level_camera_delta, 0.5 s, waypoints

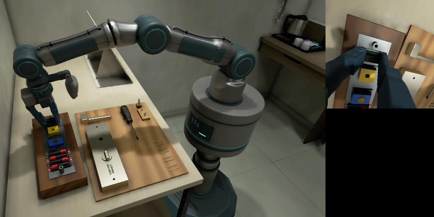R -334 578 667, 8 98 18, 88 -15 44, 28. Base. Camera 658, 7 59 80, 99 -11 0

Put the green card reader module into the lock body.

R502502499500500501472 B500500500
